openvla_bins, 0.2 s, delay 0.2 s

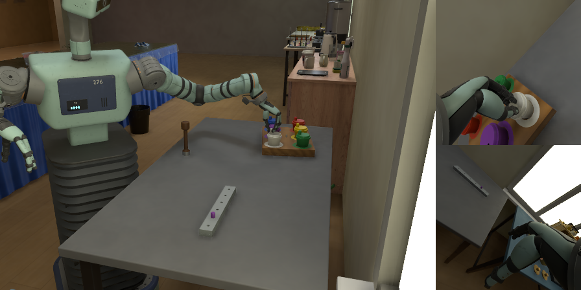R -474 42 914, 0 94 35, 88 16 -44, 81, tips 13 -10 103, 18 89 104, 3 90 105. L 213 -64 1530, 0 94 35, -97 -9 23, 4, tips 12 -30 104, 20 -46 105, 5 -47 106. Base. Camera 575, 0 -94 -35

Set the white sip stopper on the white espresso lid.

128 128 128 128 128 128 255 128 128 128 128 128 128 128 128 128 128 128 128 128 128 128 27 128 129 128 128 126 128 128 126 128 128 128 128
